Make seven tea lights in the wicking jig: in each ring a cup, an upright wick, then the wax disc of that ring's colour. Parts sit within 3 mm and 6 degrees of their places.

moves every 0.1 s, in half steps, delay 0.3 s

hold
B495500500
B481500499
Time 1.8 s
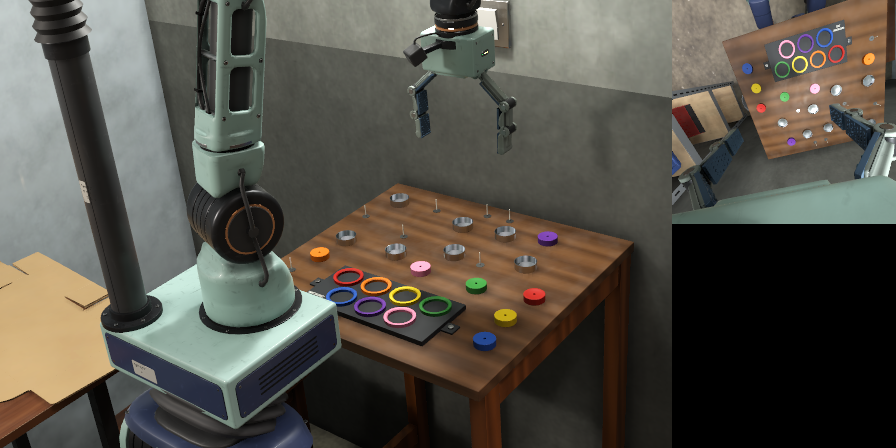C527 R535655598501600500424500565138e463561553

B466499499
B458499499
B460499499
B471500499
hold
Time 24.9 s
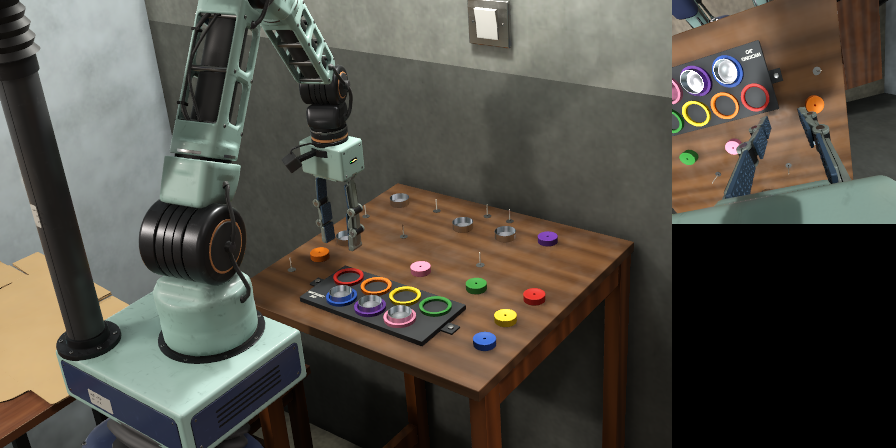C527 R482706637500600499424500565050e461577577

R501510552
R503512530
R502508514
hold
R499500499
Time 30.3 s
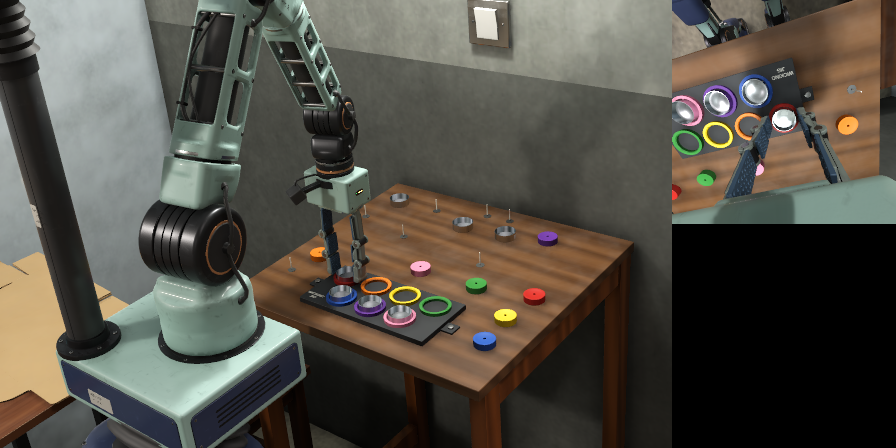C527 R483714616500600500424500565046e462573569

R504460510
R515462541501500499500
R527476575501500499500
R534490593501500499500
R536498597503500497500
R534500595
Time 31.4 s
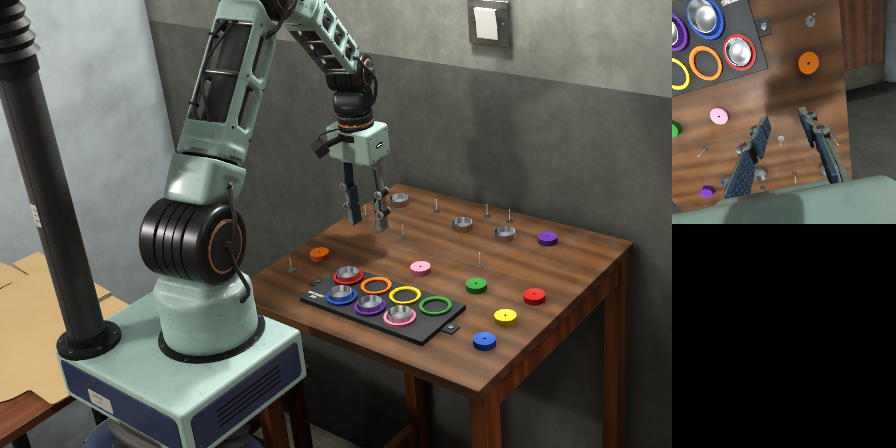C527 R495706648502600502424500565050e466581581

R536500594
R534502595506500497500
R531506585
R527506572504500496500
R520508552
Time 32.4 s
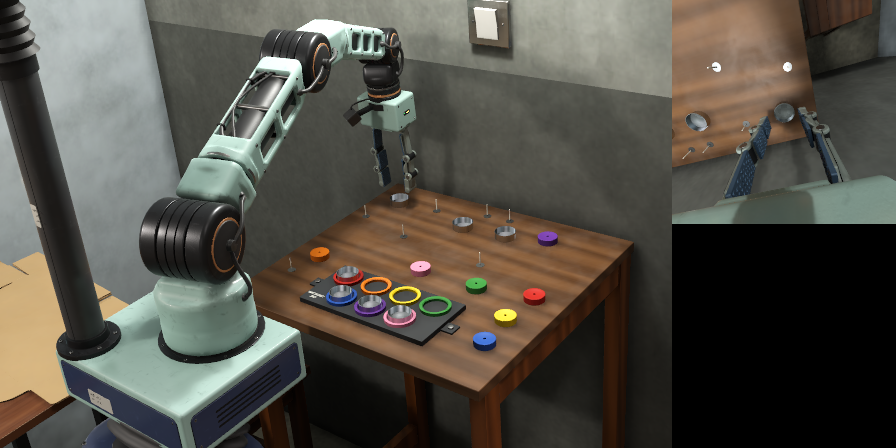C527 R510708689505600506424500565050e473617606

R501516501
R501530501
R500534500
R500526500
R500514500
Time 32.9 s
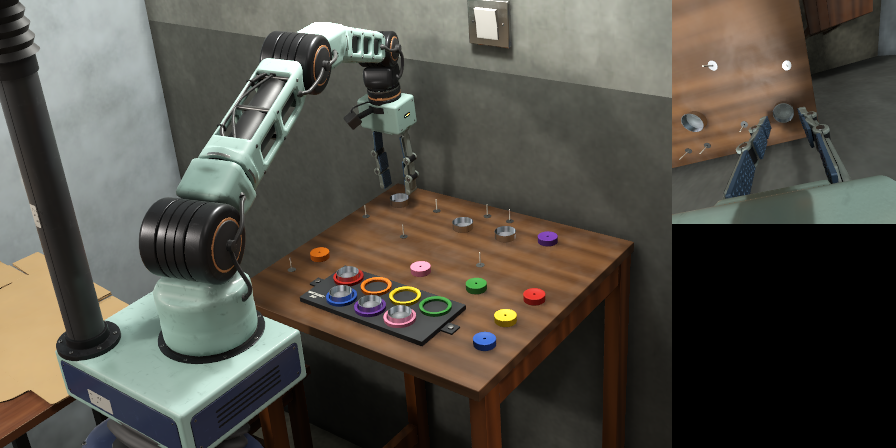C527 R510711689506600507424500565050e473618606

R500506500
hold
hold
R500500500500500500489
hold
hold
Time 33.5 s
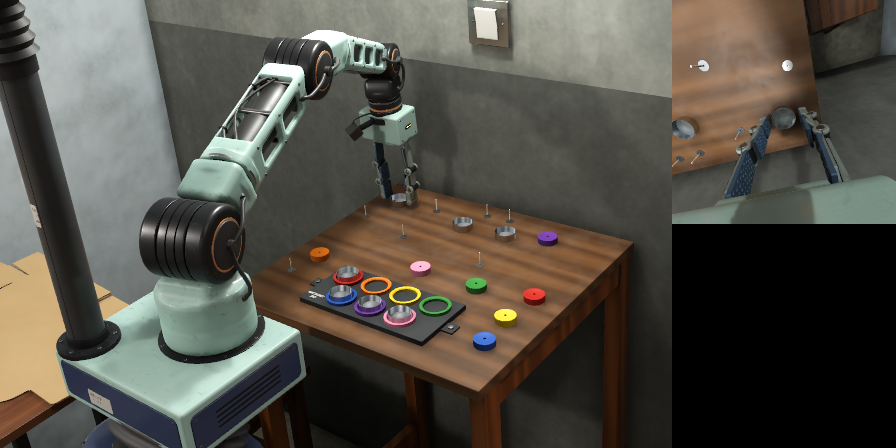C527 R510715689506600507424500565050e474621607

hold
hold
hold
R500500500500500500503
hold
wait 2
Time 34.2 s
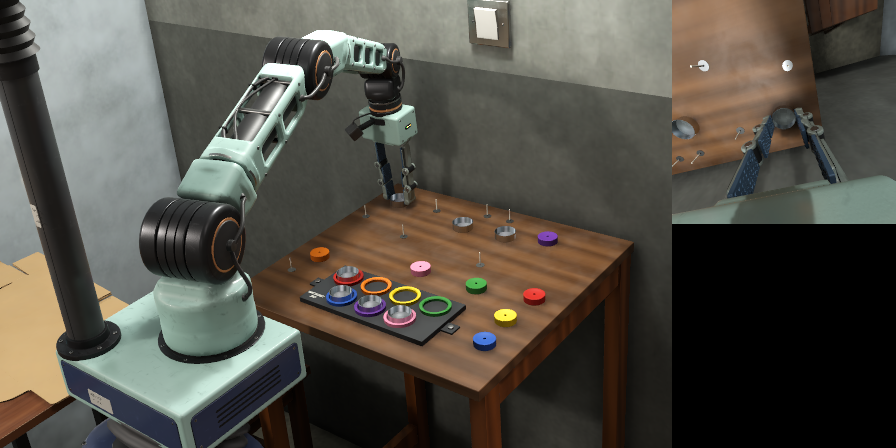C527 R510715689506600507424500565039e474621607

hold
hold
R500500500500500500496
hold
hold
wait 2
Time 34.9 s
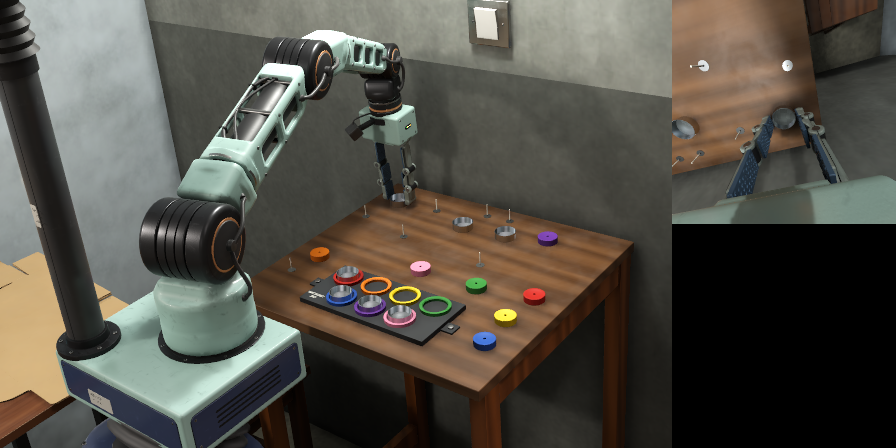C527 R510715689506600507424500565039e474621607

hold
R499476499
R498452491
R492444458
R489456421e499394442
R485472399
R482490393
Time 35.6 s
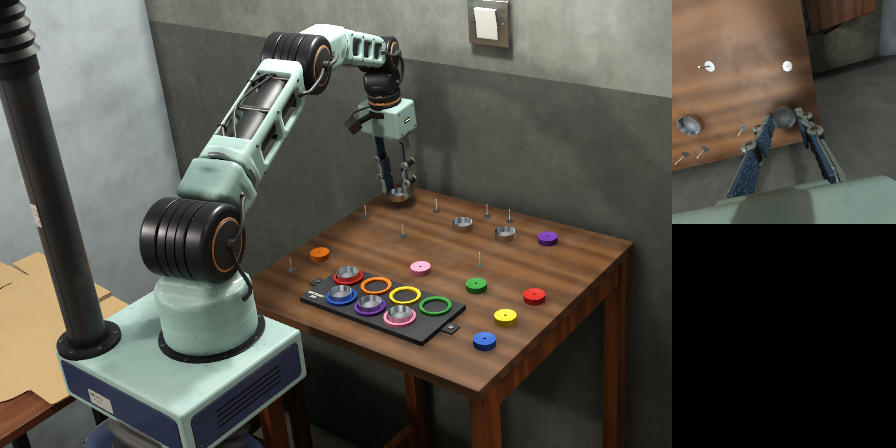C527 R510710689506600507424500565039e473617606

R478500391
R479502390
R479500390
R481502386
R480500387
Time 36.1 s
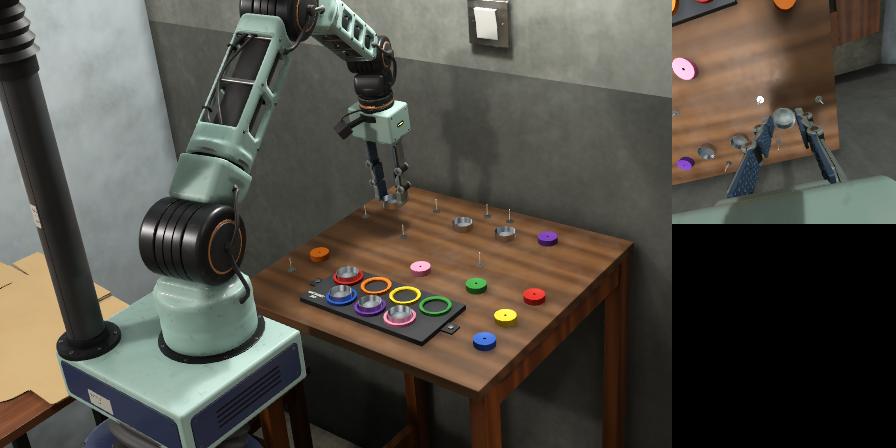C527 R505704660506599508424500565039e470586585

R481500388
R481500391
R479502390
R483506400
R485510414
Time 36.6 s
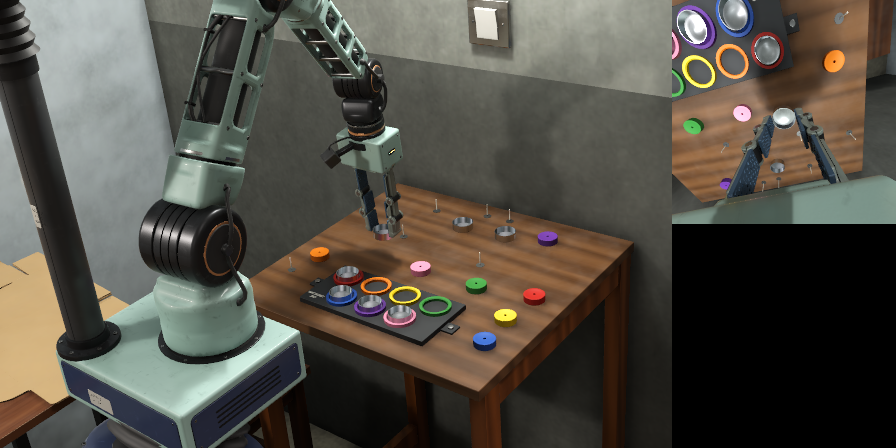C527 R500704633506599508424500565039e466575570

R491516441
R495518467
R498514486
hold
hold
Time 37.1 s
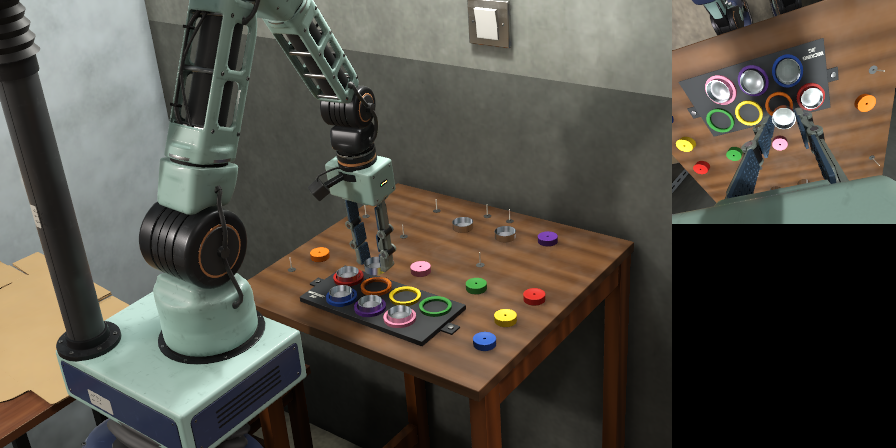C527 R495706608506600508424500565039e461568557

hold
hold
R500510500
R500518500
R500520500
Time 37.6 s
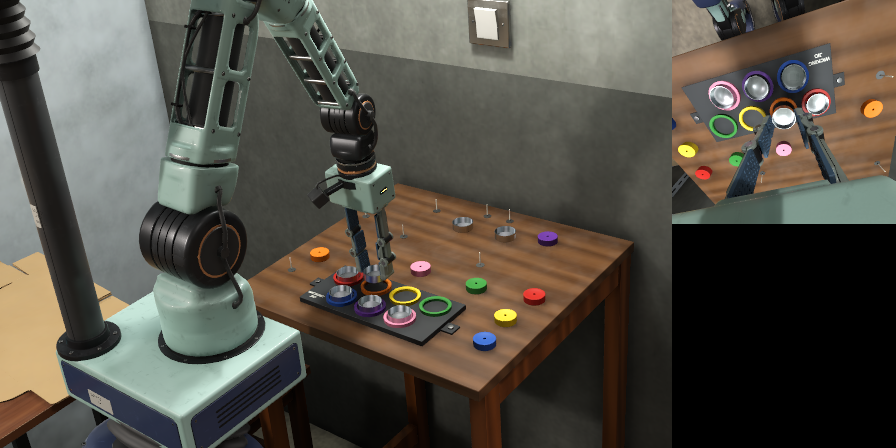C527 R495708606506600507424500565039e462568558

R500518500
R500514500
R500508500
R500504500
R500502500
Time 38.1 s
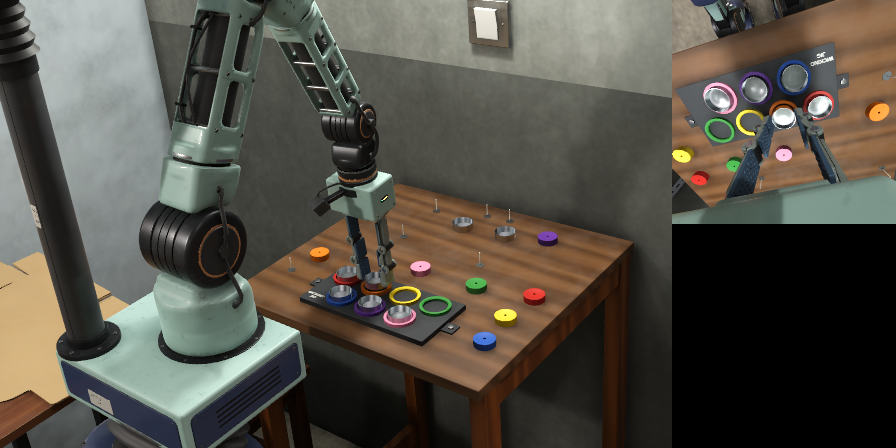C527 R495712606506600507424500565039e464570561

hold
hold
R500500500500500500507
hold
hold
hold
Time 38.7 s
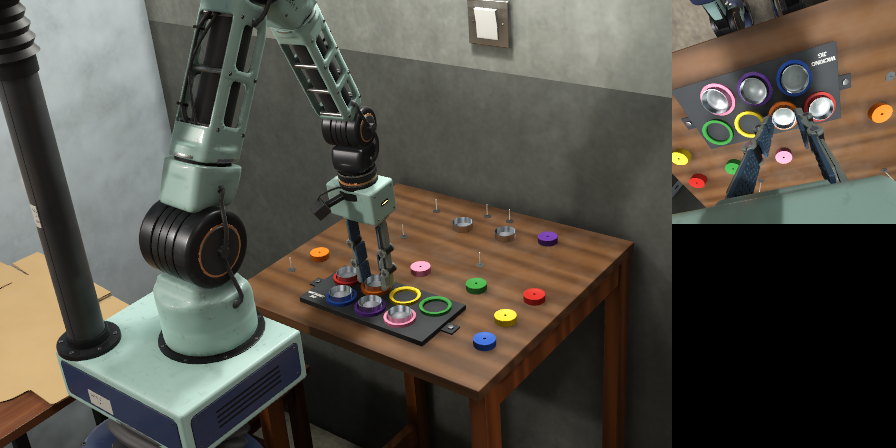C527 R495713606506600507424500565039e465570561

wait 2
R501480501500500500504
R507462507
R528464534499500501500
R549480561497500503500
R562492576497500503500
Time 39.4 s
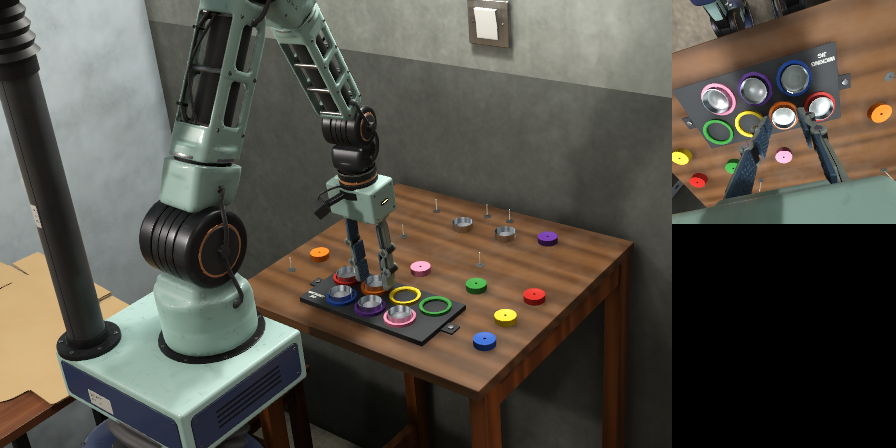C527 R495712606506600507424500565046e464569560

R565498576497500503500
R568500579497500503500
R566502577
R564502577499500501500
R564500577499500501500
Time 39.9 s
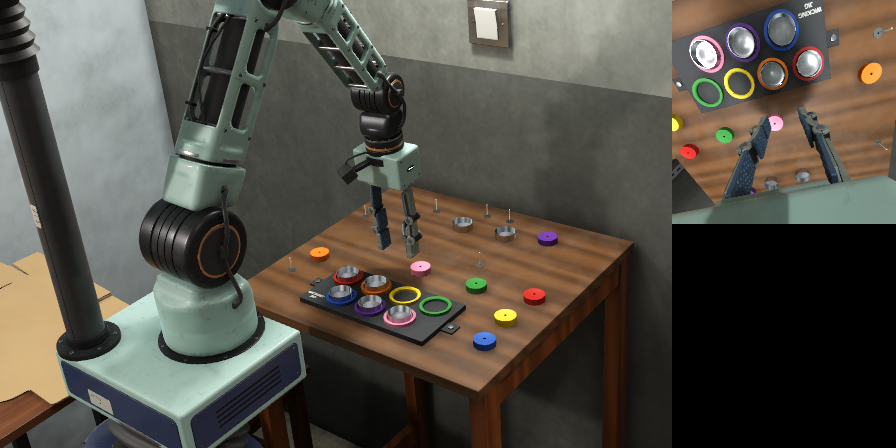C527 R510706624503600504424500565050e473577570

R566500580499500501500
R566502577
R558504569500500500500
R549506558500500500500
R536510543500500500500
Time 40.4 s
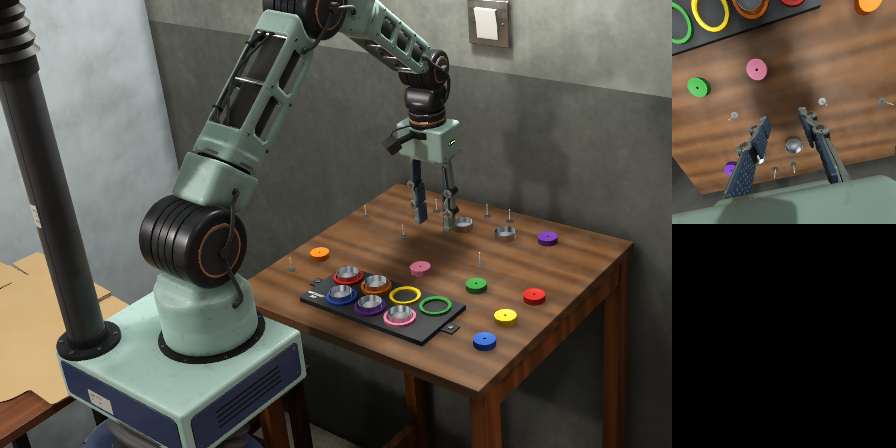C527 R526706643501600501424500565050e482591581

R523512525
R511508512
hold
hold
hold
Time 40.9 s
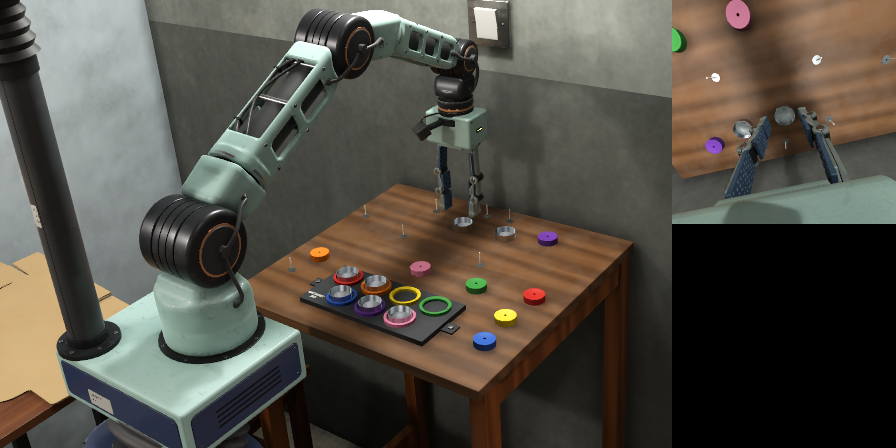C527 R538708656499600499424500565050e489608590

R500516500
R500532500
R500536500
R500526500
R500514500
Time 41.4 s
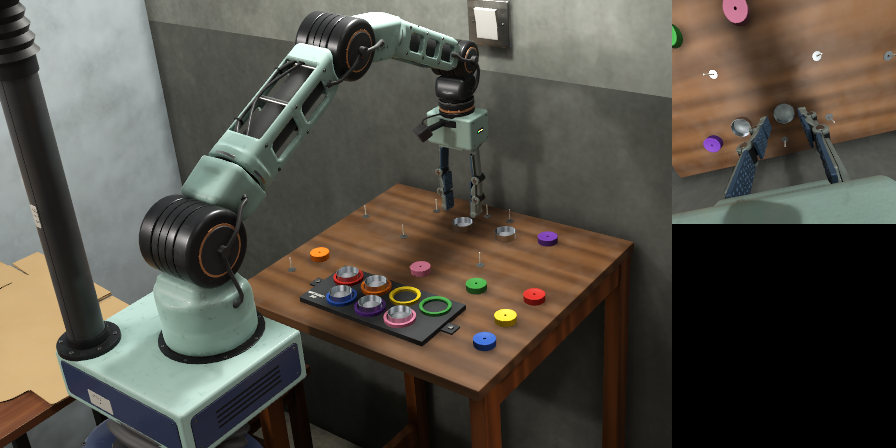C527 R538710657500600500424500565050e490609591

R500506500
hold
hold
R500498500500500500489
hold
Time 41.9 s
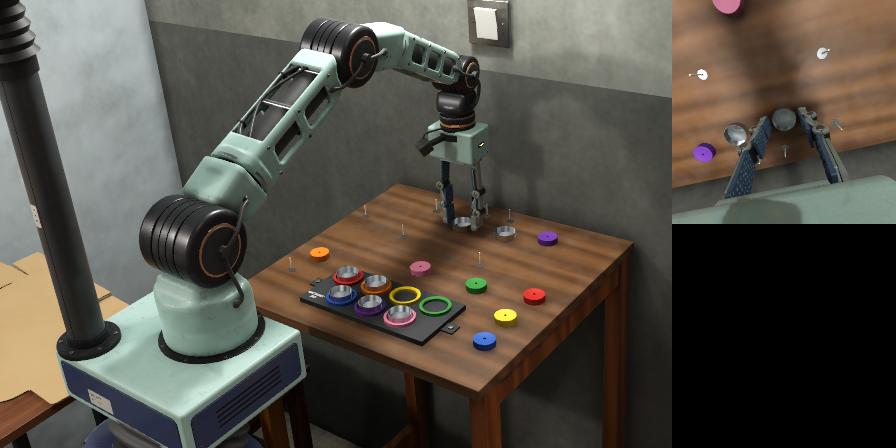C527 R538716657500600500424500565050e490611592

hold
hold
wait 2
R500478500
R496454493
R482446465
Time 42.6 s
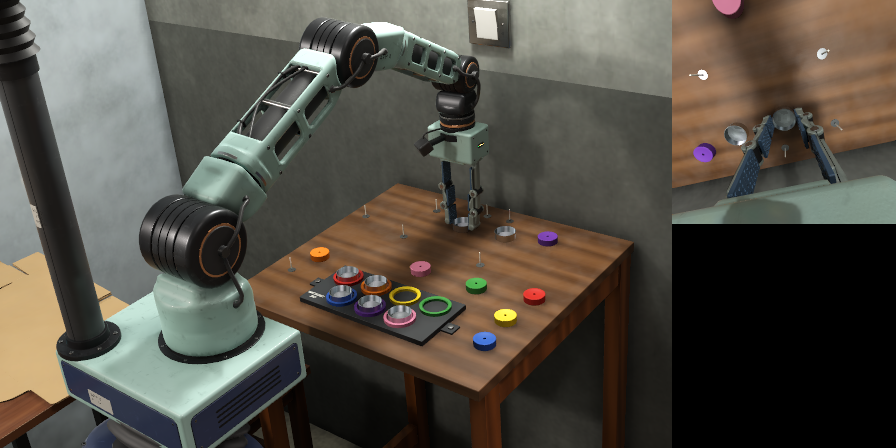C527 R538716657500600500424500565039e490611592

R468456434
R458472414
R453488405
R449498404
R452500407
